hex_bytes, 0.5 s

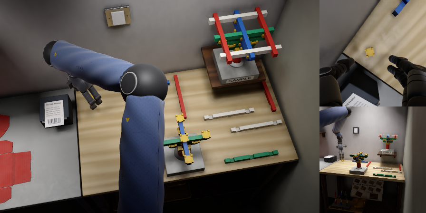R -327 1281 730, 3 100 -2, 72 -3 -69, 94, tips 0 -63 177, 15 53 178, -15 53 178. Base. Camera 1343, -1 88 47, 100 1 0

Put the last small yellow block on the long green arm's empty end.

7EA7B68177E87F1881A048008CC801800721801800722801800800800
